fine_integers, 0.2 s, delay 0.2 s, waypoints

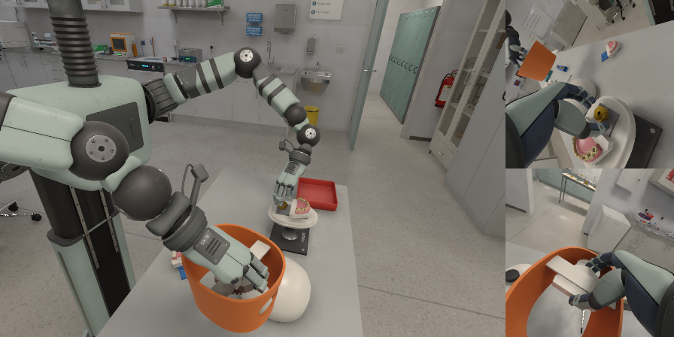R 543 -163 1101, 9 42 -91, 98 -20 0, 54, tips 13 6 105, 20 74 105, 5 72 105, -8 36 47. L 501 222 990, 1 -1 -100, 21 98 0, 38, tips 13 -14 104, 20 -64 105, 5 -64 105, -8 -34 56. Base. Camera 665 -438 1448, -33 82 -47, 92 40 4
54302,-16332,110089,-21842,-17897,-4888,5406,1262,611,10453,2040,7390,10526,455,7164,10505,-825,3563,4715,50145,22170,98959,3253,31133,-88,3764,1271,-1410,10436,1990,-6436,10503,512,-6432,10496,-834,-3371,5555,0,0,0

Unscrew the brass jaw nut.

54248,-16415,110140,-21757,-17977,-4858,3958,1521,3334,10049,1869,5904,10428,502,5792,10218,-821,3474,4796,50057,22292,97771,3237,31135,-78,2088,1276,-2400,10438,1990,-5467,10504,511,-5459,10497,-834,-3370,5630,-1,-13,1
